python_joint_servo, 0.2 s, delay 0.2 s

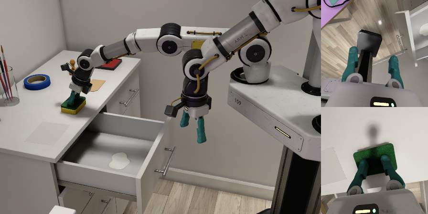R joints 32 79 -13 35 10 41 7, 580 -579 884, 30 -31 -90, -71 -70 0, 30. L joints -29 19 0 109 0 52 29, 402 -8 1020, 0 0 -100, 0 -100 0, 72. Torso joints 684. Camera 854 657 1574, -40 -76 -51, -88 47 -1
right.servo_j([0.566, 1.374, -0.218, 0.617, 0.176, 0.721, 0.122])
right.gripper.move(0.030)
left.servo_j([-0.502, 0.323, -0.004, 1.907, 0.001, 0.910, 0.498])
left.gripper.move(0.072)
torso.move(0.684)

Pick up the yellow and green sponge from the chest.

right.servo_j([0.560, 1.257, -0.187, 0.797, 0.184, 0.872, 0.082])
left.servo_j([-0.502, 0.324, -0.004, 1.906, 0.001, 0.911, 0.498])
